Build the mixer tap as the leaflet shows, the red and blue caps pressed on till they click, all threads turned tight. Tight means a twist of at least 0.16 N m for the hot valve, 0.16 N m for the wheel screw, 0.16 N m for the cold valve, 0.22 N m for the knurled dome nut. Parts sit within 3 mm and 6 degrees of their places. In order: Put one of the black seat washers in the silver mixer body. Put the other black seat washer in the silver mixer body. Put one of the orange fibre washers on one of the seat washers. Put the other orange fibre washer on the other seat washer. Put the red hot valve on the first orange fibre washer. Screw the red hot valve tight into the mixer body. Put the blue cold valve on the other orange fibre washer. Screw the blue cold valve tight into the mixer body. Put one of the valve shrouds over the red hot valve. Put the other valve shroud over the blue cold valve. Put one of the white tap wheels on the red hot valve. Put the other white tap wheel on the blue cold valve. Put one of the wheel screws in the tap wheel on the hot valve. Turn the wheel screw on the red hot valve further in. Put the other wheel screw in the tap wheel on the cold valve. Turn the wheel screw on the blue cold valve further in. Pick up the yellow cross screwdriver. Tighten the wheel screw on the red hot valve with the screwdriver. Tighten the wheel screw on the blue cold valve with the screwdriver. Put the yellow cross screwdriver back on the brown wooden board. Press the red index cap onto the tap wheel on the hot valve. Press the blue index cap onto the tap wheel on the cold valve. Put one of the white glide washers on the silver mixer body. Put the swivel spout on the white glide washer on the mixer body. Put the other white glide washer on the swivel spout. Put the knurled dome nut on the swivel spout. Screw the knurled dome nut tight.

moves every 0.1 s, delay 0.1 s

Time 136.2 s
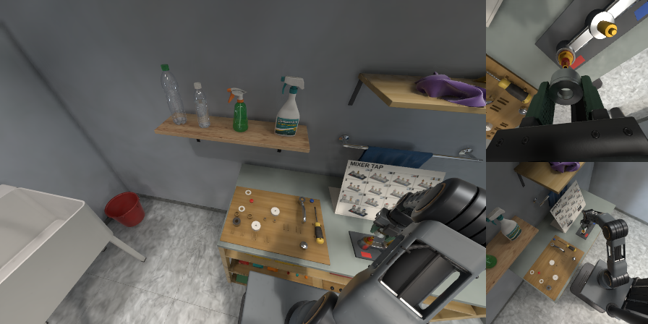C542 R642665319501600500573500431040e591560280

R499519500
R499526500
R499526500
R499523500
R500519500
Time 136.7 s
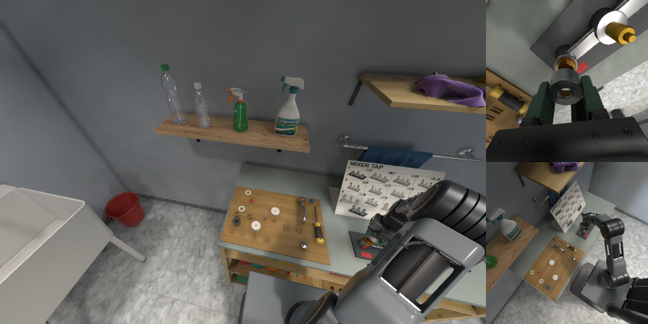C542 R641676319500600500573500431040e594564283

R500514500
R500511500
R500509500
R500507500
R500504500
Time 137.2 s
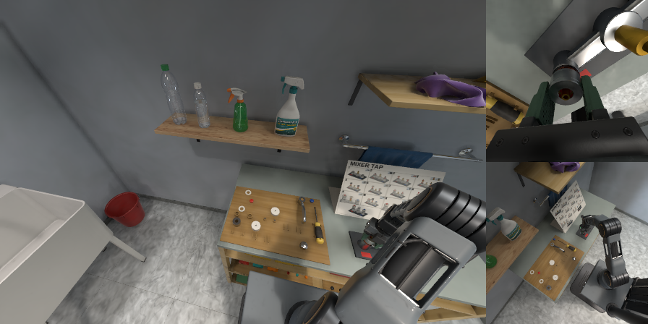C542 R641683319500600500573500431040e597569285

hold
hold
hold
R500501500500500501500
R500503500500500501510
R500503500500500500509
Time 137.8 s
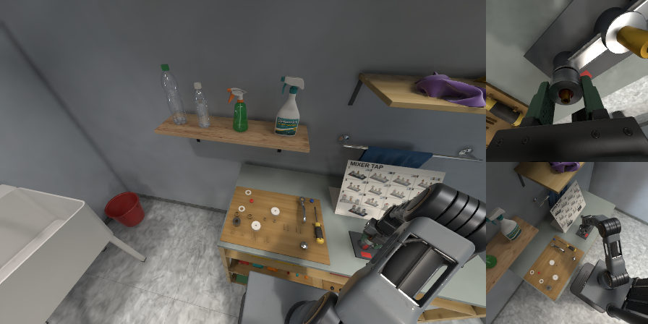C542 R641684320500600500573500431040e598570286

hold
hold
hold
hold
R500498500
R500486500
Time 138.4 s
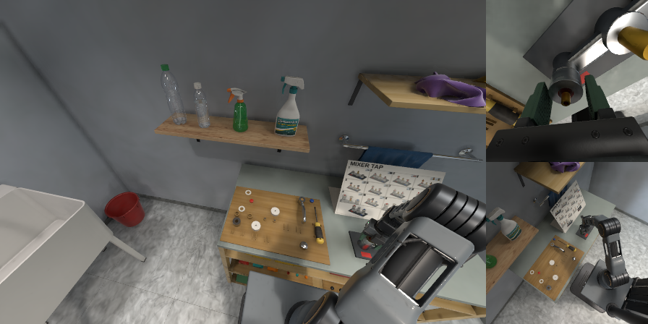C542 R641685320500600500573500431049e598570286

R498474500
R490471502500498500503
R480476504500497500500
R466485507500497500500
R453493509500496500500
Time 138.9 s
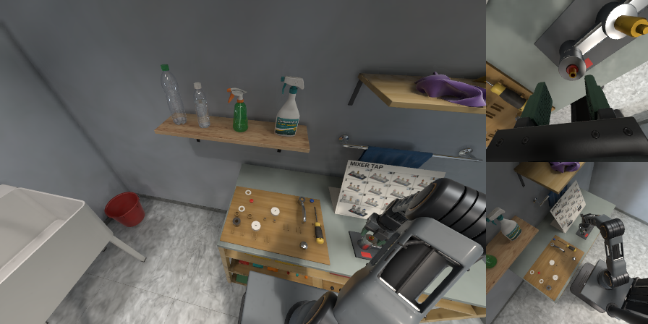C542 R637674320500600501574500433049e592562283

R447499510500495500500
R447502510500495501500
R447504510500496501500
R447504510500496500500
R447505510500495500500
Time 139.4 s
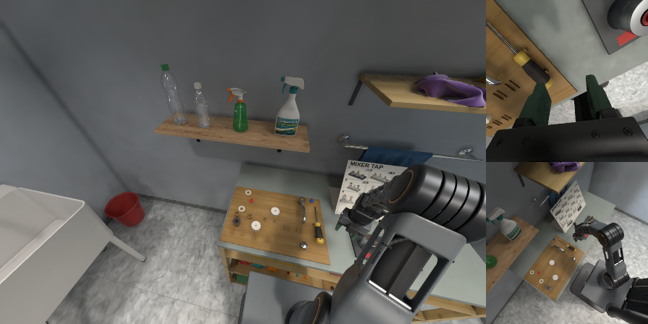C542 R609673326500600501579500439052e578555285

R447505510500495501500
R446505510500495501500
R446505510500496501500
R447505510500496501500
R447505511500495500500
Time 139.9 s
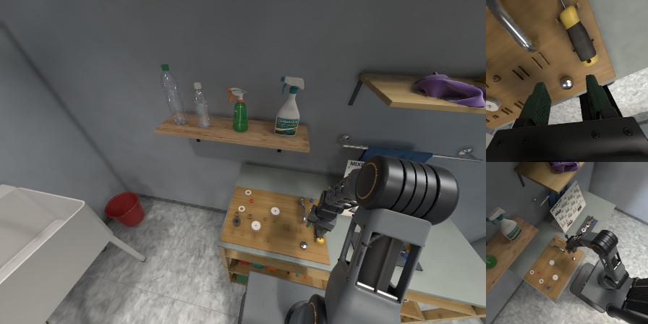C542 R580675331500600500584500446052e564553290

R447505510500495500500
R447505510500495501500
R447505511500496501500
R446505511500496501500
R446505511500495501500
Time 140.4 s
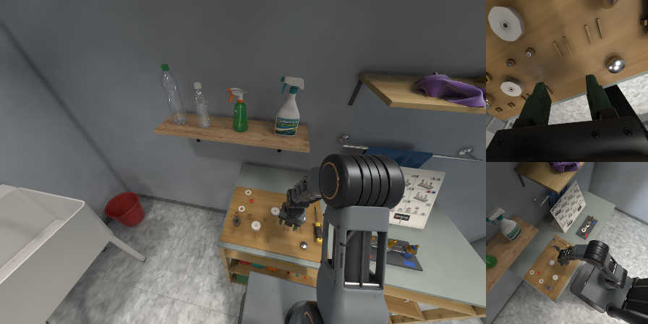C542 R551678337500600500589500454052e549555294

R446505511500495501500
R446505512500495500500
R447505511500496500500
R446505511500496501500
R447505511500495501500
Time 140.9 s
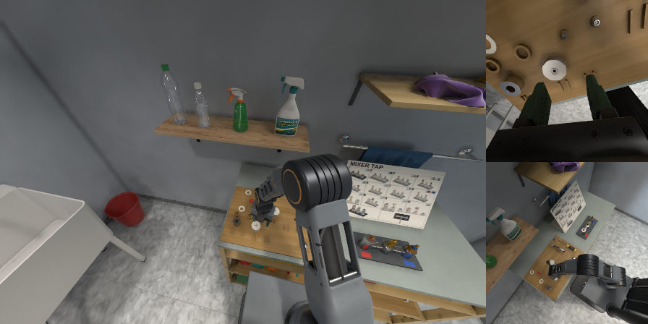C542 R521680343501600500592499462052e534560298

R449508511500495501500
R453510510501496501500
R466513507501497501500
R480514505500498500500
R491509503
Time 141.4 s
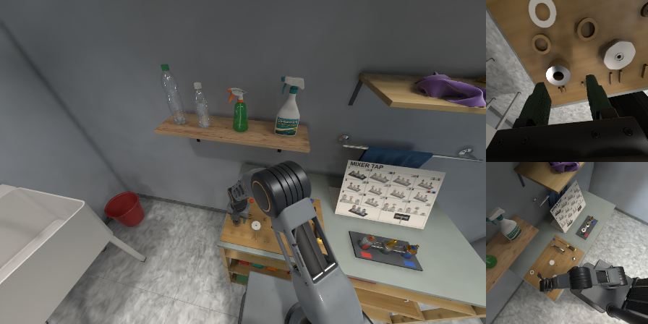C542 R496685348500600500595500469052e520568301

hold
hold
hold
R500507501
R500513502
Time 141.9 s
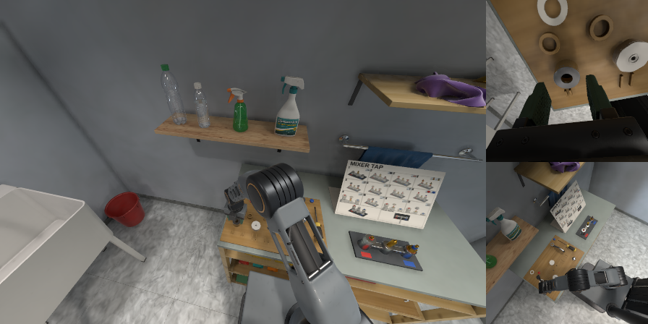C542 R494687348500600500595500470052e518571302

R501515502
R500514501
R500513500
R500512500
R500509500
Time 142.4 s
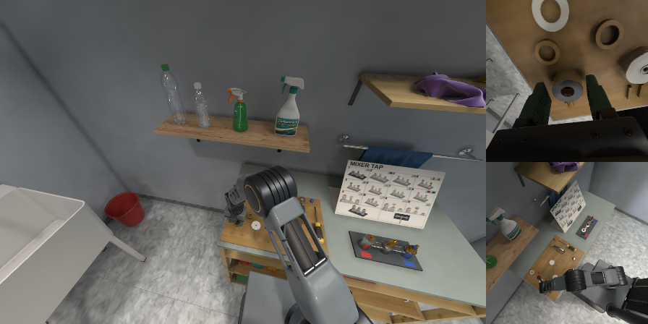C542 R494695349500600500595500470052e517576305

R500505500
hold
hold
R500500500500500501478
hold
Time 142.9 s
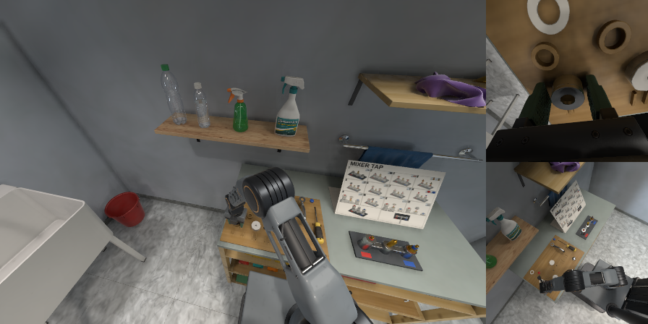C542 R494698349500600500595500470052e516578306

hold
hold
hold
hold
hold
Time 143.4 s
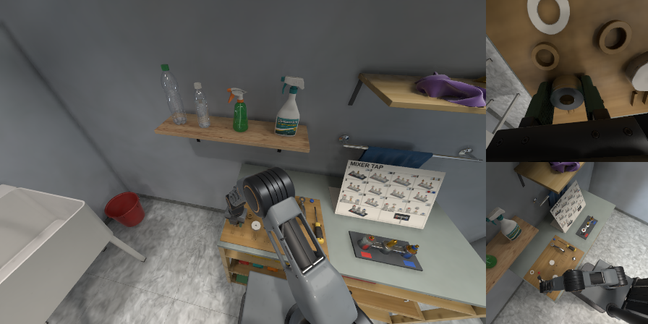C542 R494698349499600500595501470040e517578306

hold
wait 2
R506490499
R515481497500499500500
R529478494
R542481492
